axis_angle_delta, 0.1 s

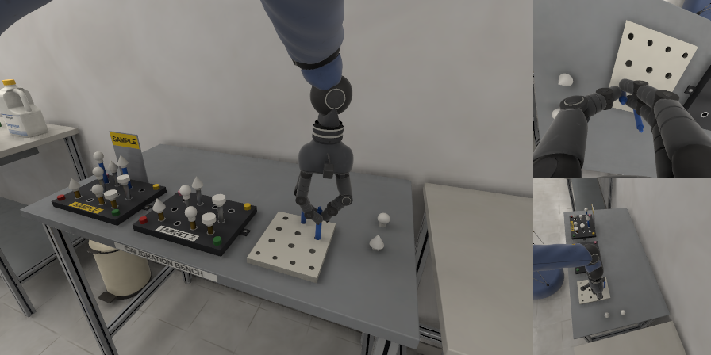R 643 -677 95, 0 1 -100, -25 97 1, 0, tips 0 -13 176, 15 4 176, -15 15 178. Base. Camera 101 -799 462, 81 38 -45, 42 -91 -2

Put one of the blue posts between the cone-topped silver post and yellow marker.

position: 0.1 0.7 2.3; rotation: -0.14 -0.08 0.99 1.3; thumb: 0.0 0.6 -0.3; index: 0.0 0.0 0.0; middle: 0.0 -0.9 -0.3
base: 0.0 0.0 0.0
